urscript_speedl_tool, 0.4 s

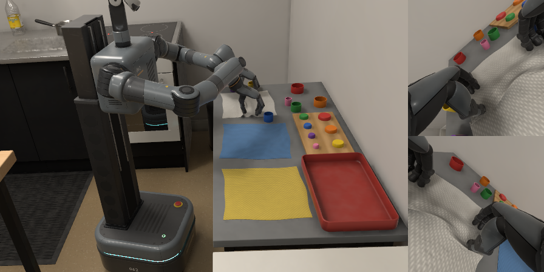R 151 812 1564, 0 100 0, 100 0 -3, 36, tips 17 21 124, 26 75 125, 6 73 125, -15 71 121. L 155 812 1747, 0 100 0, -100 0 2, 37, tips 17 -20 124, 26 -75 125, 6 -73 125, -15 -72 121. Base. Camera 829, -3 51 86, 100 7 0

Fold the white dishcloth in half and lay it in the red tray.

speedl(in_tool([0.000, -0.001, 0.002, 0.00, 0.00, 0.00]), a=5) # right
rq_move(255) # right
set_thumb([0.007, 0.076, -0.022]) # right
set_index([-0.003, -0.035, -0.009]) # right
set_middle([0.000, -0.024, -0.006]) # right
set_ring([0.001, -0.014, 0.000]) # right
speedl(in_tool([-0.001, 0.000, -0.001, 0.00, 0.00, 0.00]), a=5) # left
rq_move(255) # left
set_thumb([0.006, -0.068, -0.020]) # left
set_index([-0.003, 0.036, -0.009]) # left
set_middle([0.000, 0.024, -0.007]) # left
set_ring([0.000, 0.011, 0.000]) # left
set_base([0.000, 0.000, 0.000])
